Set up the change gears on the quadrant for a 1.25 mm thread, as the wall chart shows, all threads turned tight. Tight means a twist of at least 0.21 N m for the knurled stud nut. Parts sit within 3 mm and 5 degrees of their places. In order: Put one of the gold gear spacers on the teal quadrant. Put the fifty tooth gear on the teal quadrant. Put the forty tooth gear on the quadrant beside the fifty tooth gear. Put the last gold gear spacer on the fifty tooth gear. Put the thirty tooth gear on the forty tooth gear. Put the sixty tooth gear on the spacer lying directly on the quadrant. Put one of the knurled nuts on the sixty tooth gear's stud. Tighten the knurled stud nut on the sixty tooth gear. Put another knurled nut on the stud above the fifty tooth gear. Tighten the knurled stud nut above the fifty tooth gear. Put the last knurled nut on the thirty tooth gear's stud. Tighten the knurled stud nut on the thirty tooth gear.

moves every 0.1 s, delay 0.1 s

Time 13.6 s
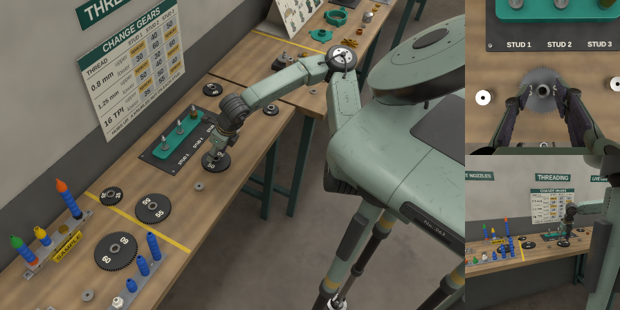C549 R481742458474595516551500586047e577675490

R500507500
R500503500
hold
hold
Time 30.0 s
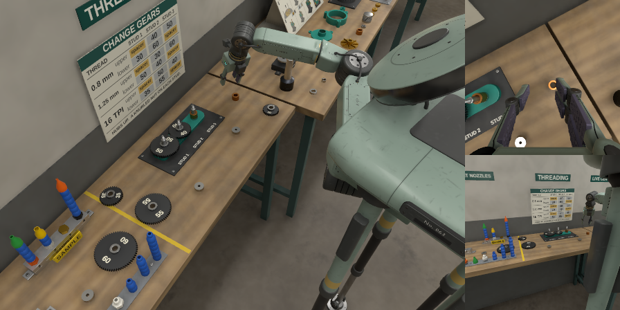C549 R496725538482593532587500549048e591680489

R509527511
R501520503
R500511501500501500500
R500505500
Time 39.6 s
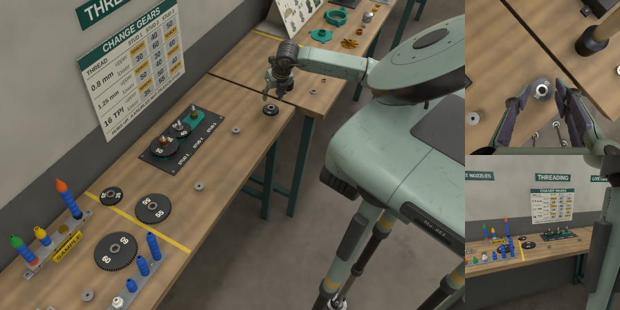C549 R533734524490595531595500531047e624685476

hold
R499509499
R499519499
R500521499
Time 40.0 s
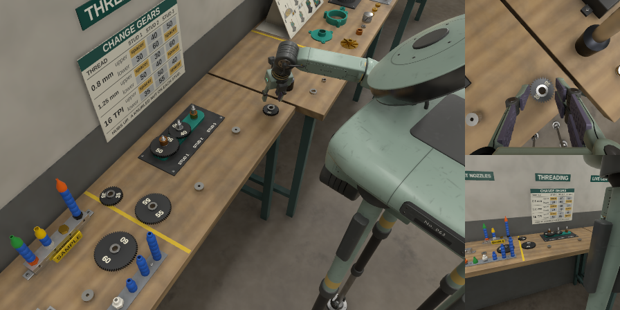C549 R533736523490595531595500531047e624686476

R500518499
R500512499
R500507500
hold
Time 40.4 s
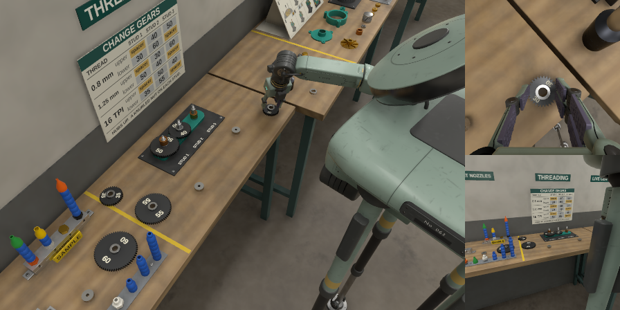C549 R533743523490595531595500531047e625689476

R500501500
R500500500500500500470
hold
hold
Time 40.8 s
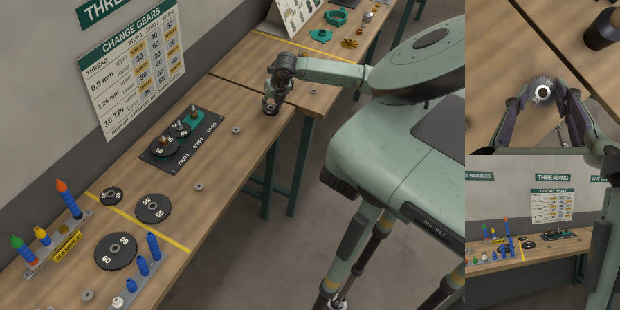C549 R533744523490595531595500531046e625689476

hold
hold
hold
hold
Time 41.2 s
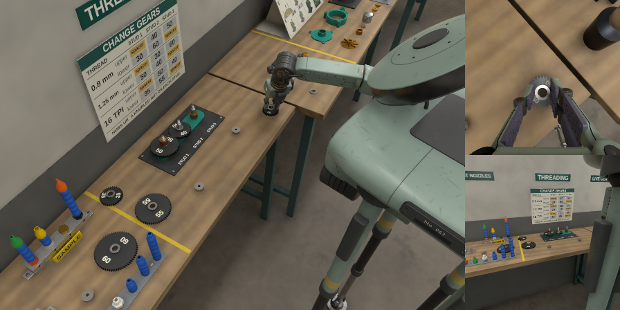C549 R533744523490595531595500531028e625689476

hold
hold
hold
R494489498
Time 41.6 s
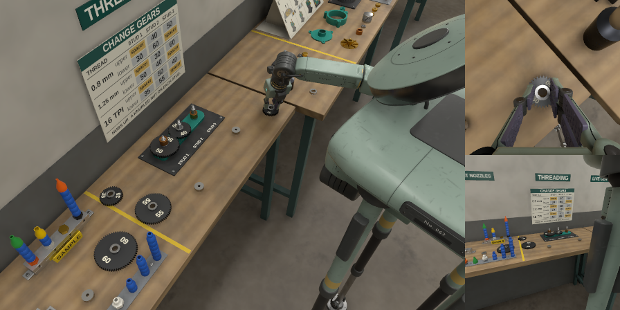C549 R533744523490595531595500531028e625689476

R486477495
R475470490500496500500
R465468486500493500500
R459471484500493500500
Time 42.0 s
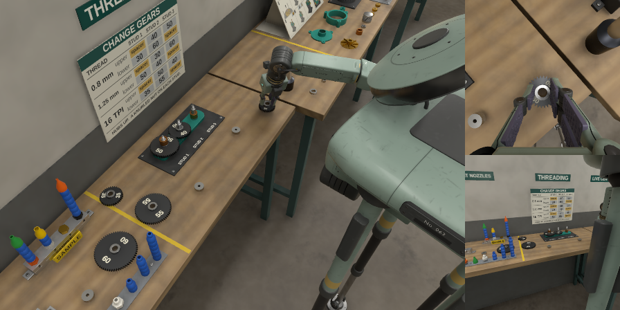C549 R525734520489595530594500535028e617683480

R456474483500494501500
R454477482501494500500
R454479482501493500500
R454481482500492501500
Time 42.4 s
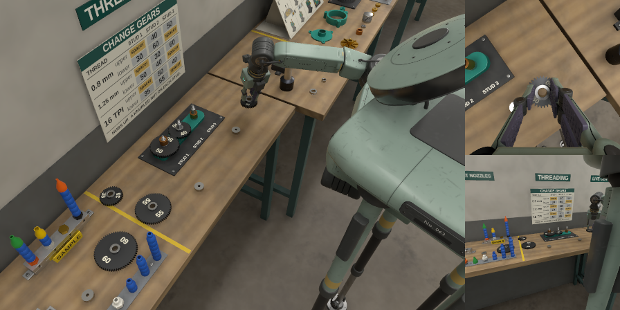C549 R506723512486595530590499544028e601676486

R453482481500492501500
R453483482500492500500
R454484482500492500500
R452484481500492501500
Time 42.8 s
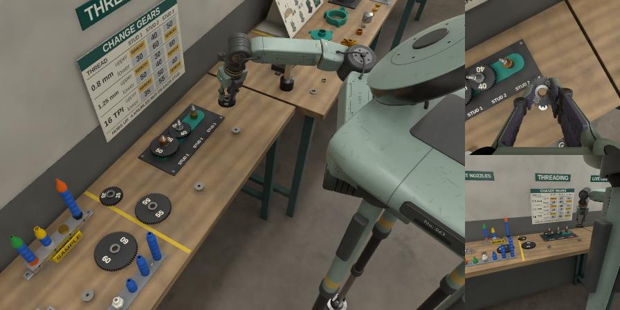C549 R485716504483595527584499554028e583671488

R452486481500492501500
R453488481500492500500e456496499
R452490481501492500500e455498497
R453498482501493501500
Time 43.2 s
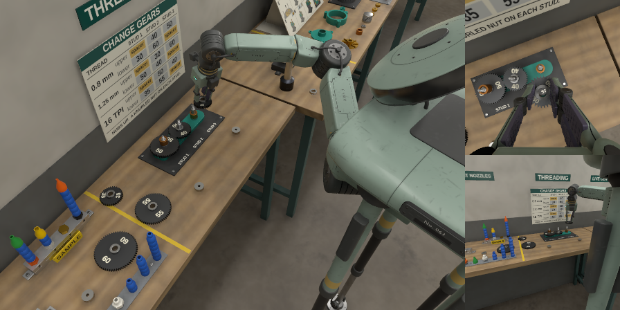C549 R464710495480595525577500564028e562669488

R456508483500495501500
R470519489500497501500
R484525494500498501500
R495519498
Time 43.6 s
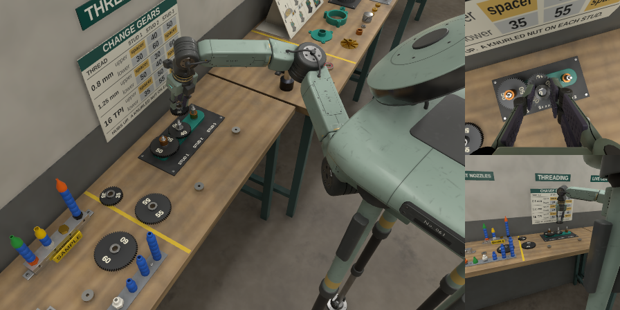C549 R448715489478595523572500569028e550672486

R499510500
R501504500
hold
hold
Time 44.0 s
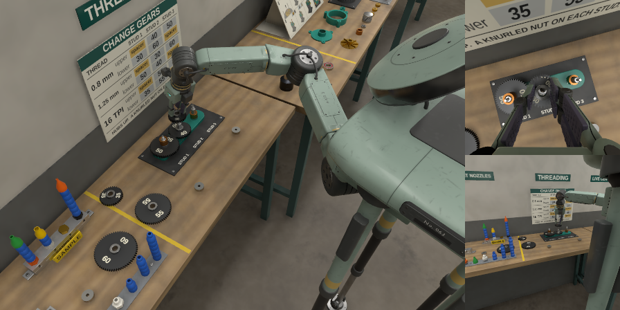C549 R447720488477595523572500570028e550674487

R500499500
hold
hold
R500509500
R500517500
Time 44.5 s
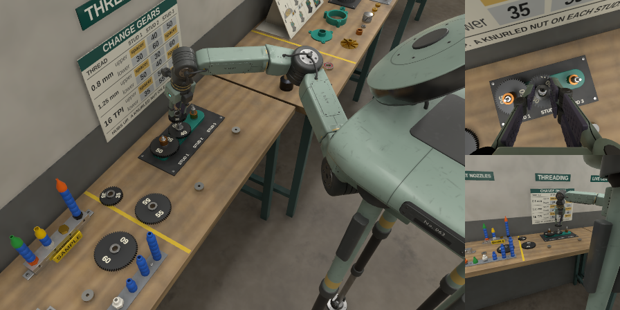C549 R447720489477594523572500570028e550674487

R500519501
R500516500
R501515499
R500514500
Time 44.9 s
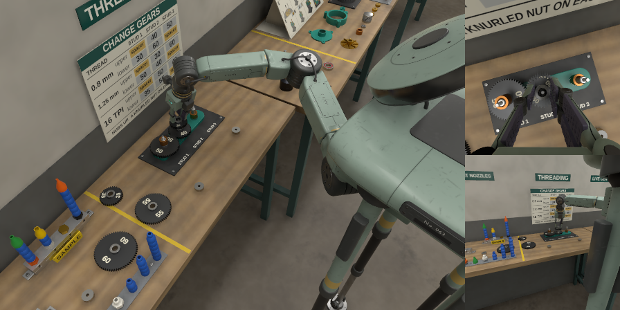C549 R448728489477595523572500569028e551677488

R500510500
R500505500
hold
R500501500500500499510
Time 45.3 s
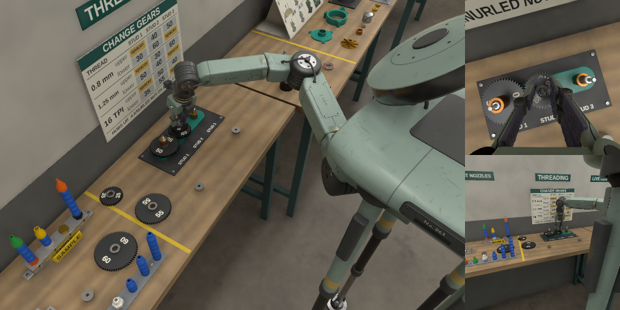C549 R447732489477595523572500569028e551679488

hold
hold
hold
hold
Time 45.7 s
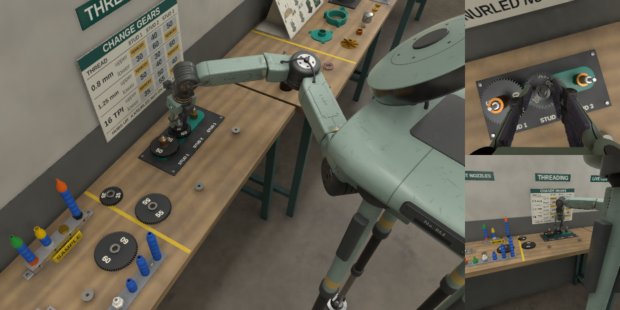C549 R447732489478595523572500570038e550679488

hold
R500489493500499501509
R499477484500498500500
R498471470500493500500
R496474458500488500500
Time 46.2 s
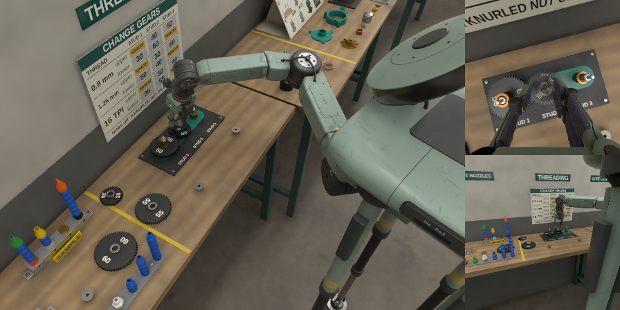C549 R447727486477595523571500570044e550677488

R493479451500488500500
R489484450500489500500
R486488449500488499500
R484492449500487499500
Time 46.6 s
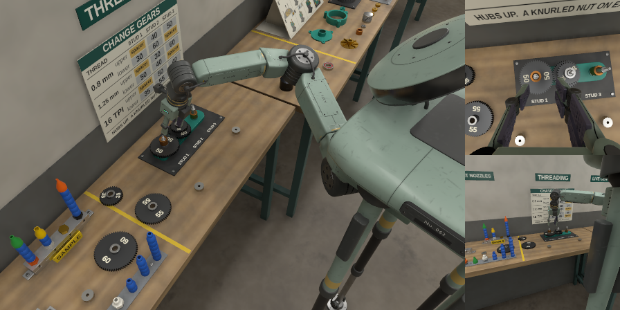C549 R445718465473594519558500582047e545671484

R482494448499486500500e471500488
R481496448499486500500e470502487
R480497449500487500500e468501484
R479498449500487500500e468500482
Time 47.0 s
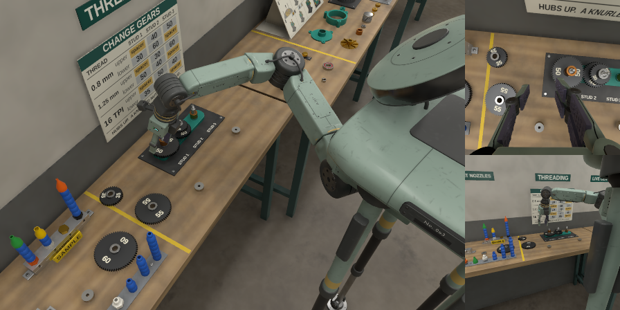C549 R438715443471595513540500592047e533670479

R479500450499487500500
R479501448499486500500
R480502448500486500500
R481503450500487500500
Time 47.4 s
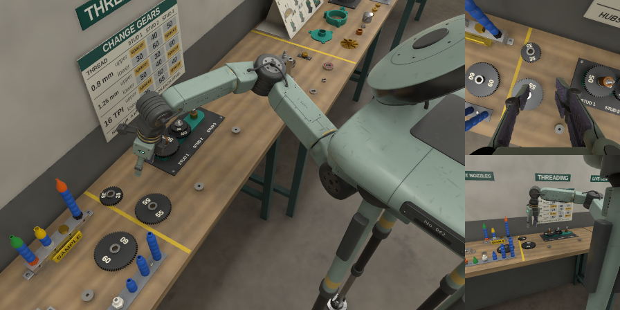C549 R429714420469595507521500598047e519670470

R481504449500487501500
R481507450500489501500
R482510450499489500500
R482513450499488500500
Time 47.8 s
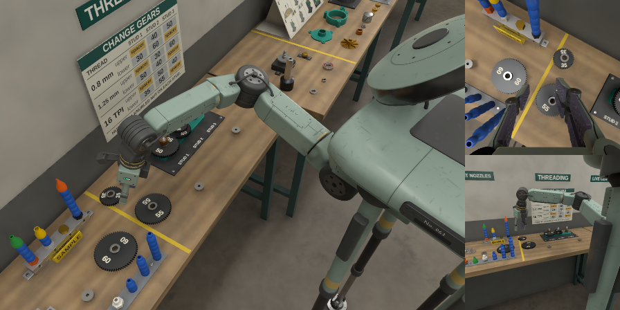C549 R421717398469595502502499600047e506671457

R483517451500487500500
R485521456500488501500
R490527470500492501500
R494531483
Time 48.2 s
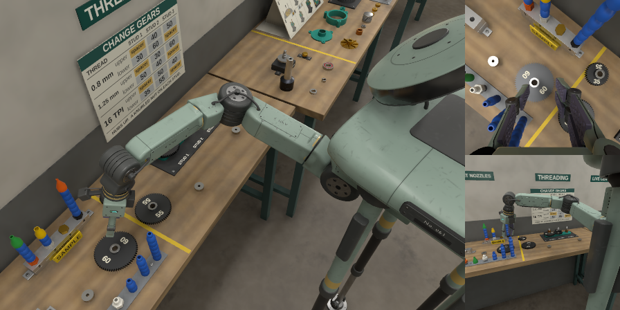C549 R414724377470595496484499599047e495676444

R497522495
R500513499
hold
R500502501
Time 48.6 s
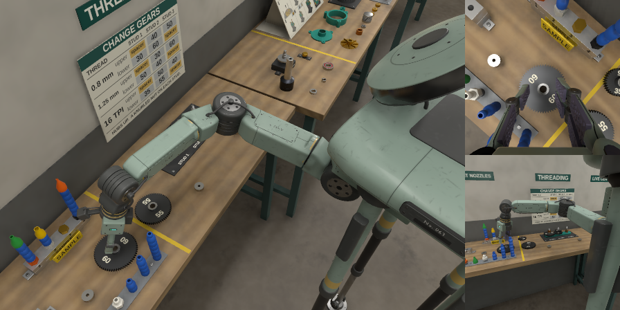C549 R412734372469595495481499598047e493681441

hold
R500501500
hold
hold
R500509501
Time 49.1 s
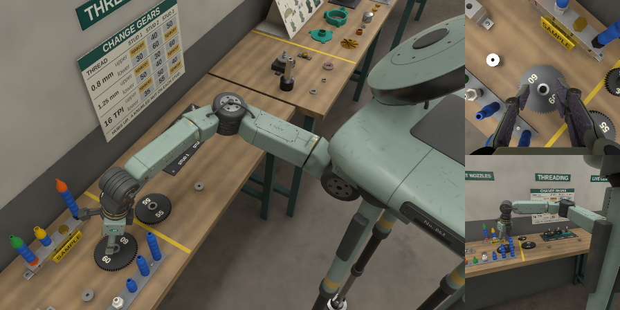C549 R412734372469595495481499598047e493681441

R500518502499500500500
R499521502
R499518501
R500511500
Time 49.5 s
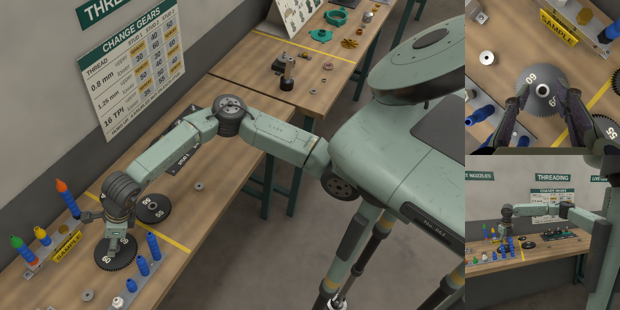C549 R412740373469595494481500598047e493684442

R501506499
R500503500
R500502500
hold
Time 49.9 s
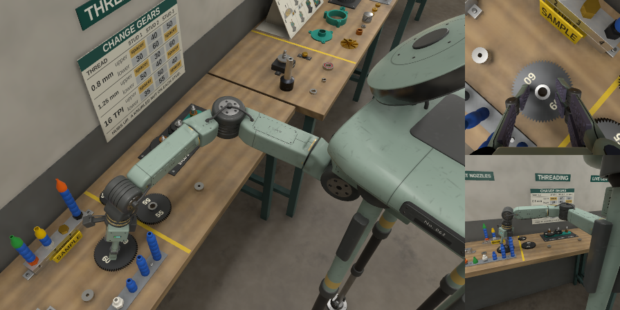C549 R412744373469595494481500598047e493686443

R500500500500500500470
hold
hold
hold
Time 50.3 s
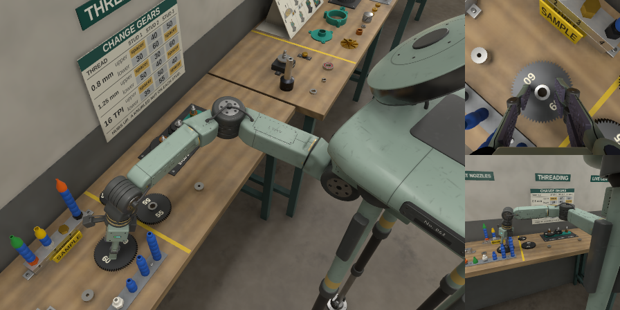C549 R412744373469595494481500598037e492686443

hold
hold
hold
hold
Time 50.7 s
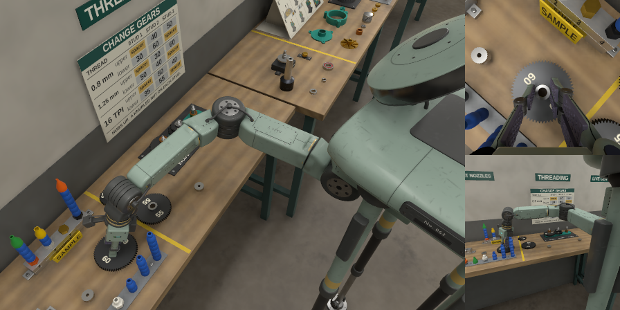C549 R412744373469595494481500598028e492686443

hold
hold
R503488506
R507477514500501500500
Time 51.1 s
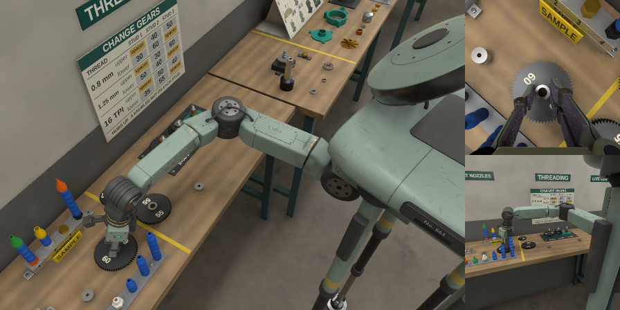C549 R412744373469595494481500598028e493685443

R512466525500505501500
R517462536500508500500
R519465541500509500500
R519469545500508500500e526487530
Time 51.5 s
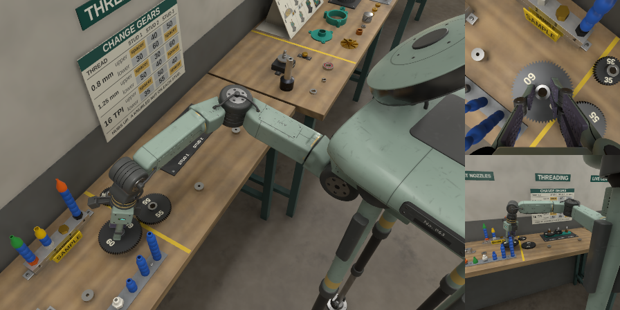C549 R418731385469595496489500599028e501677454

R519475545500507500500
R519478547500507500500
R519481549500507500500
R519483550500508500500
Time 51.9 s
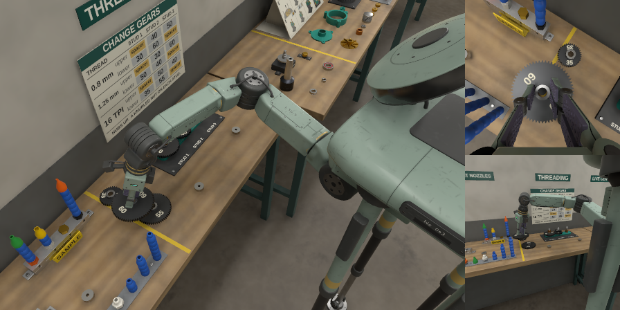C549 R426722405469595500500500600028e514674467

R518485550501509500500
R518486550501510500500
R518487550500509500500
R518489551500509500500
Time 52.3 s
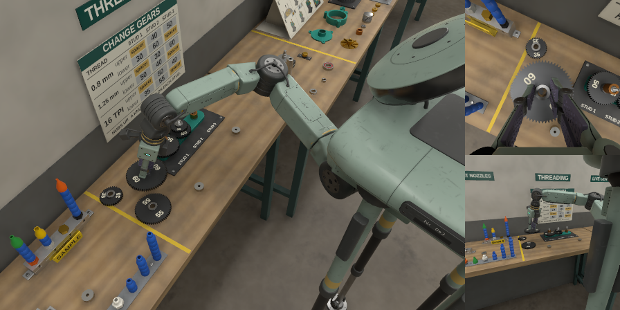C549 R433716427469595504513500599028e528672477

R517490551500509500500
R517490551500509500500
R518490551500509500500
R518491551500509500500
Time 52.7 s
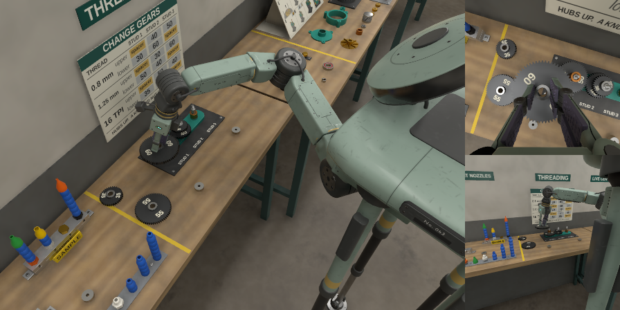C549 R439713447469595507525500597028e538671482

R517492550501509500500e525504509
R518492552501510500500e524504508
R518492550500510500500e522501506
R518492551500511500500e521500505
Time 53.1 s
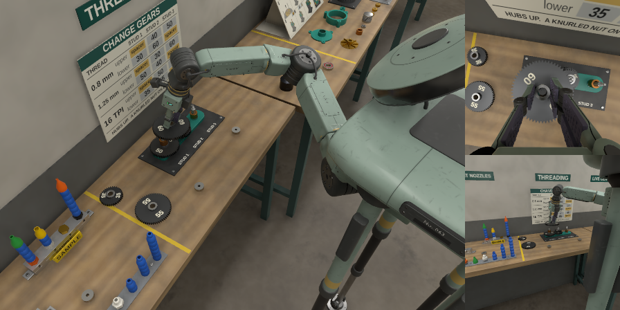C549 R447710473471595512540500592028e552673487

R518494551500509500500e519500504
R517497550501506500500
R517502550501506500500
R516508545500506500500
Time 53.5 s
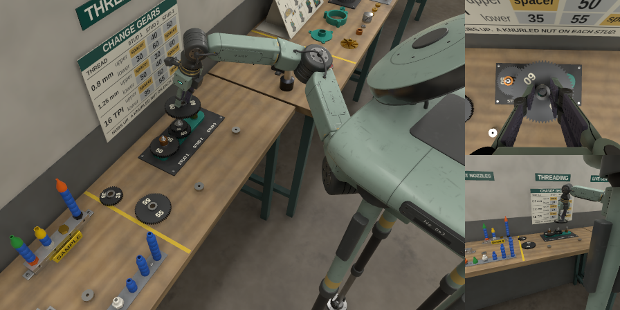C549 R455710495473595516551500586028e560674489

R512517533500504500500
R507523519
R502517506501501500500
R501508500
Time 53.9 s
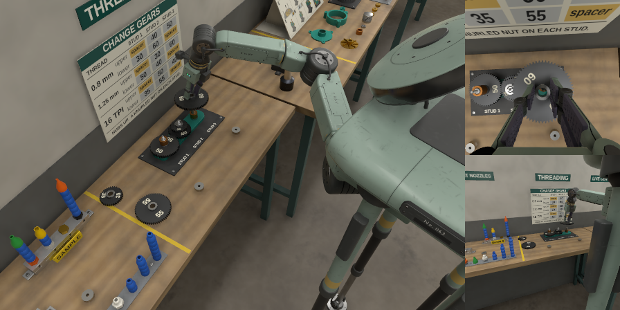C549 R459719508474595517555500583028e563679491

R501501499
R501499499
hold
hold
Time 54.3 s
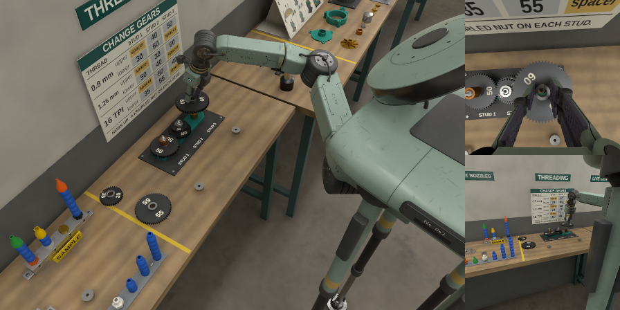C549 R459720508474595518556500583028e563679491

hold
R501506500500499501500
R501515500
R501517500
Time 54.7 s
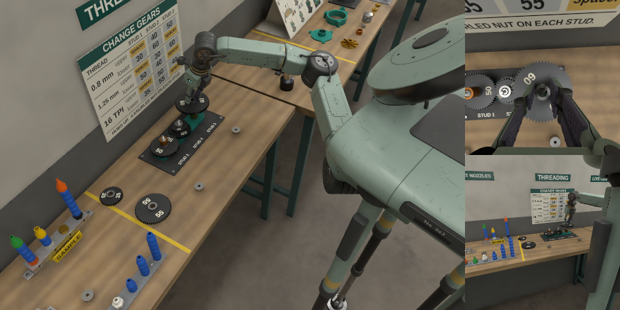C549 R459724508473595517555500584028e564681491

R501513499
R501512499
R501511499
R500508500
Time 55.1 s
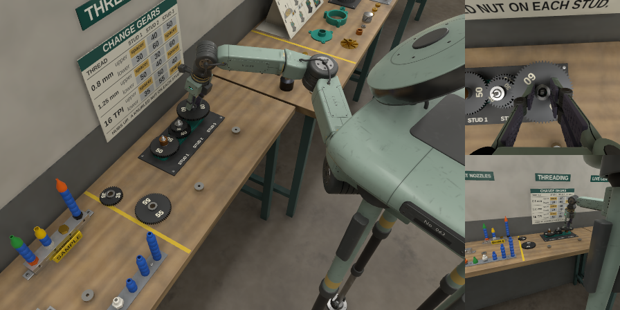C549 R459731508473595517555500584028e565685492

R500503500
R501499499
R501500500500500500510
hold
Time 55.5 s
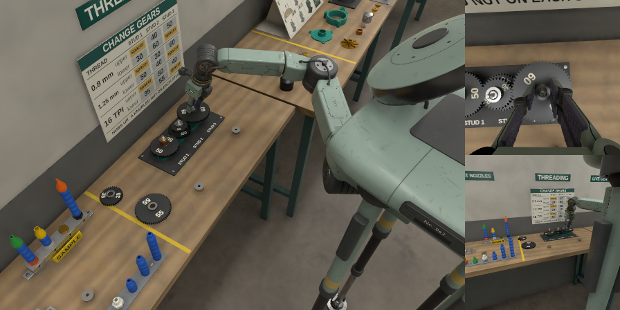C549 R459732508473595517555500584028e565685492

hold
R500502499
hold
hold
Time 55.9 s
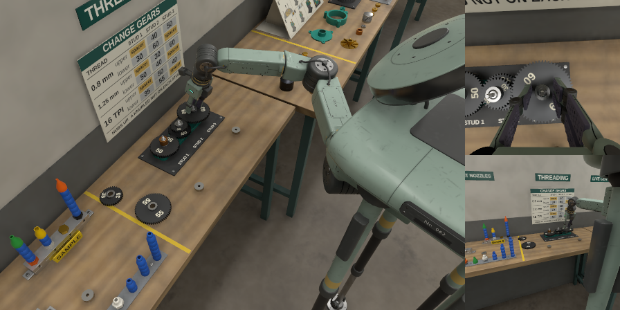C549 R459733508473595517555500584038e565685492

R500500500
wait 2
R507489497500501500509
R517479494500503500500
R532477489500507500500
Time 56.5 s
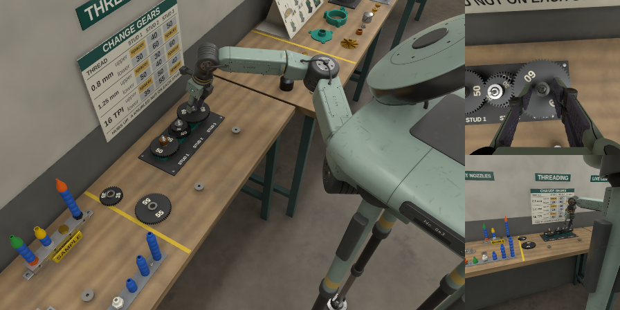C549 R461730507474595518556500583041e566684492

R544482483500511500500
R550487481500512500500
R550493481499510499500
R551503481499511499500e543500492
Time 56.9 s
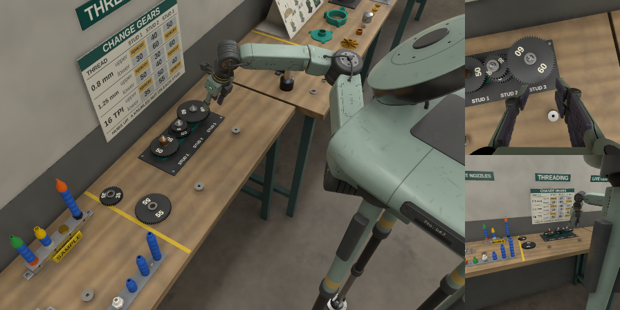C549 R480722500476595522568500574047e582679491

R549513482499512500500
R534524487499508500500
R518530492499504499500
R508525497
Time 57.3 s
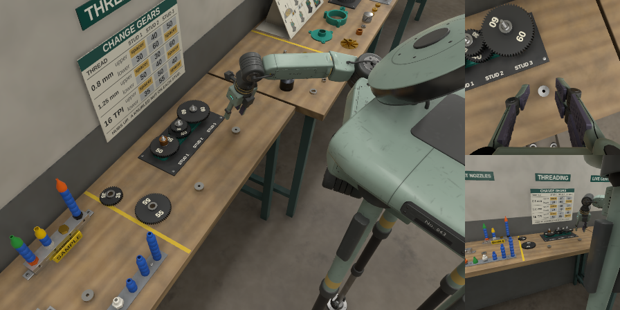C549 R498731494479595525577500563047e600682487

R502513499
R501506500
hold
R500501500
